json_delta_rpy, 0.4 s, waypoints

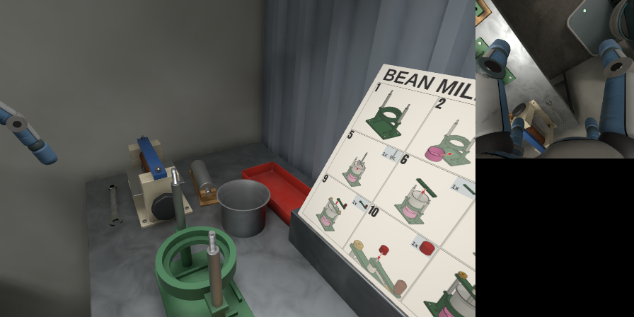R 421 -170 261, 0 0 -100, 0 100 0, 160, tips 0 -93 158, 93 0 158, 0 93 158, -93 0 158. Base. Camera 497 -597 431, 57 67 -48, 76 -65 -2

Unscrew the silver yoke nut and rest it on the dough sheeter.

{"base": {"forward": 10.8, "left": 0.0, "turn_left": -0.4}}
